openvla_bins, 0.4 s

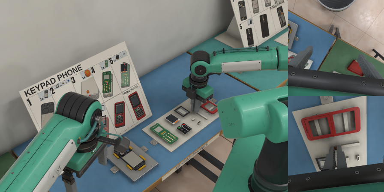R 195 48 1439, 0 77 64, 68 47 -57, 6. L -130 192 890, 0 77 64, -46 57 -68, 110. Camera 987, 0 -77 -64

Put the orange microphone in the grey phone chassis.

120 125 111 128 128 128 17 128 128 128 128 128 128 255
